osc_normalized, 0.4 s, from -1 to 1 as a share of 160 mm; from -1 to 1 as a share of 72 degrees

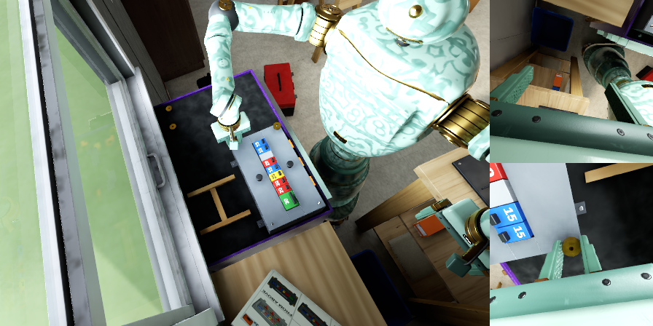R 476 -201 102, 0 0 -100, 96 -28 0, 26. L 347 368 303, -2 0 -100, -23 -97 0, 110. Base. Camera 676 194 907, -20 -35 -91, -77 63 -8

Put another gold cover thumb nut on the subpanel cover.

[-0.003, -0.001, -0.036, 0.000, 0.000, 0.000, 0.33, 0.000, 0.000, 0.000, 0.000, 0.000, 0.000, -1.00, 0.000, 0.000, 0.000]
